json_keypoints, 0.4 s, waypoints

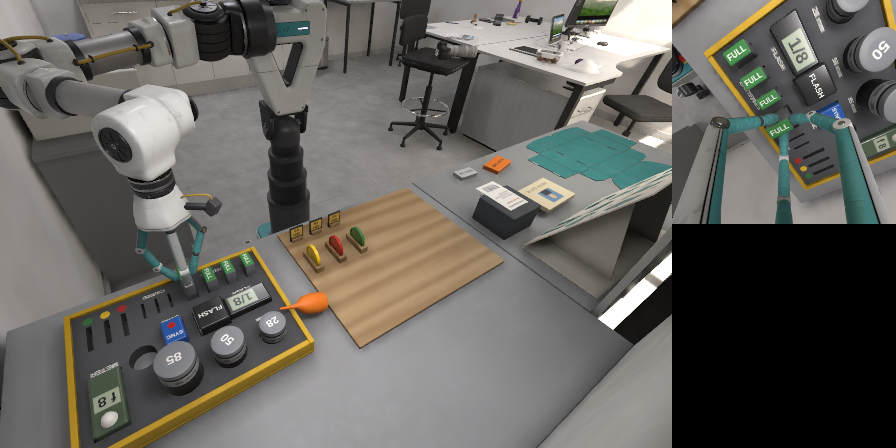R 483 -429 91, -1 -2 -100, 52 -85 1, 19, tips 0 -16 198, 13 8 198, -14 8 198. Base. Camera 979 -418 598, -63 41 -65, 51 86 5
{"arm": {"points": [484.6, -426.4, 211.3, 473.4, -412.0, 91.1, 493.6, -445.1, 91.5], "thumb": [0.0, -15.7, 198.1], "index": [12.6, 8.0, 198.4], "middle": [-14.5, 8.3, 198.5]}, "base": [0.0, 0.0, 0.000]}

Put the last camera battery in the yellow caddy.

{"arm": {"points": [484.4, -425.4, 207.5, 478.0, -418.0, 87.3, 490.6, -438.2, 87.7], "thumb": [0.0, 1.8, 191.7], "index": [-7.7, -4.9, 189.5], "middle": [6.9, -6.7, 188.4]}, "base": [0.0, -0.1, 0.000]}
